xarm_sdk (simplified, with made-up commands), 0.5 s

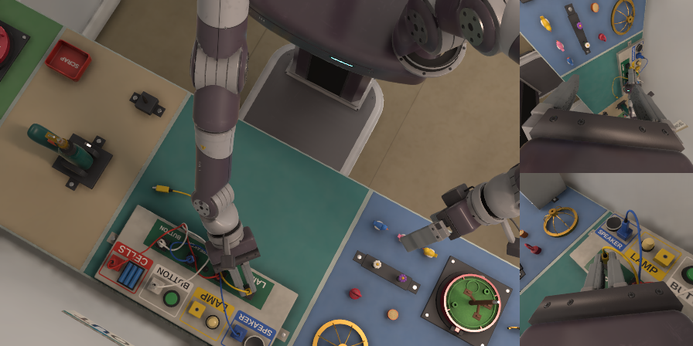R 577 108 75, 49 59 -64, 77 -64 0, 12. L 340 346 258, 45 -36 -82, 73 -38 57, 94. Base. Camera 606 147 1385, -19 -10 -98, -48 87 1
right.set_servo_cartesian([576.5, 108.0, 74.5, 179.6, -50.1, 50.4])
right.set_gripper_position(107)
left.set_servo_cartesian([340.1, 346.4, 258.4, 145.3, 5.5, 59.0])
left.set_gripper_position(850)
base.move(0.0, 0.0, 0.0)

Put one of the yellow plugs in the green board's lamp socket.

right.set_servo_cartesian([573.6, 107.4, 55.2, 179.6, -50.1, 50.4])
right.set_gripper_position(0)
left.set_servo_cartesian([339.8, 346.3, 258.5, 145.2, 5.5, 59.0])
base.move(0.1, 0.0, 0.0)
